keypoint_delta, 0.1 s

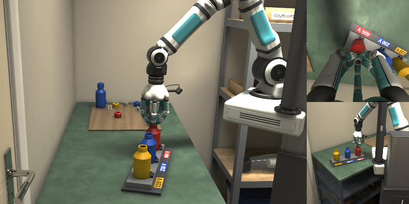R 20 428 1248, -1 100 0, -60 -1 -80, 20, tips 0 -17 146, 17 -5 146, 10 15 146, -11 15 146, -17 -5 146. Base. Camera 581, 1 27 96, 100 -4 0

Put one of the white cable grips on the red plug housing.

R499505500492499489510499512t500514492i480508486m487483487r513481486l520508486 B500500500
